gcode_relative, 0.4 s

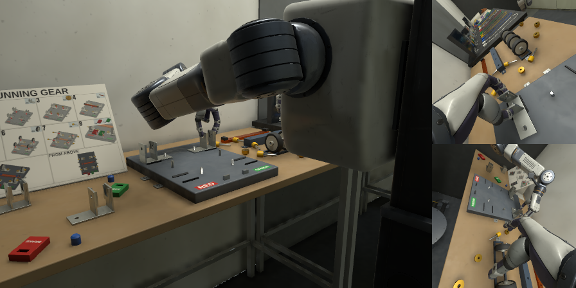R 403 -292 993, 1 0 -100, 47 88 0, 96, tips 15 -12 123, 24 105 124, 6 106 125, -10 40 66, -21 39 60. L 624 -82 910, 0 0 -100, 1 100 0, 36, tips 15 -20 124, 23 -71 125, 6 -71 125, -10 -42 56, -22 -42 51. Base. Camera -287 601 1164, 76 -60 -25, -62 -78 -2

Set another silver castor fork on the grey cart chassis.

T2 G91 G1 X-0.2 Y-0.3 Z0.8 A0.0 B0.0 C0.0 S35.4
T2 M100 (thumb) -3.1 32.6 9.9
T2 M100 (index) 1.8 -18.0 4.2
T2 M100 (middle) 1.5 -16.6 6.2
T2 M100 (ring) 0.1 -0.3 -1.1
